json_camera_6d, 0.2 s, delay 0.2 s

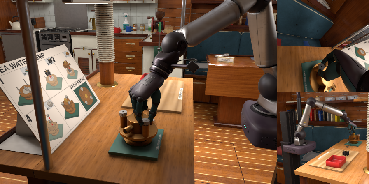R 22 82 685, -1 93 37, -81 21 -55, 9, tips 16 30 124, 15 63 126, 7 45 63, -10 42 56, -22 41 51. Base. Camera 432, 1 -93 -36
{"arm": {"position": [0.022, 0.082, 0.685], "rotation": [0.590, 0.307, -0.747, -0.807, 0.214, -0.550], "gripper": 0.009, "thumb": [0.016, 0.030, 0.124], "index": [0.015, 0.063, 0.126], "middle": [0.007, 0.045, 0.063], "ring": [-0.010, 0.042, 0.056], "little": [-0.022, 0.041, 0.051]}, "base": [0.000, 0.000, 0.000]}

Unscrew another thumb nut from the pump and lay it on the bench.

{"arm": {"position": [0.021, 0.083, 0.683], "rotation": [1.000, 0.007, -0.011, -0.013, 0.358, -0.933], "gripper": 0.000, "thumb": [0.017, 0.045, 0.120], "index": [0.018, 0.046, 0.120], "middle": [0.007, 0.045, 0.063], "ring": [-0.011, 0.043, 0.056], "little": [-0.022, 0.042, 0.050]}, "base": [0.000, 0.000, 0.000]}
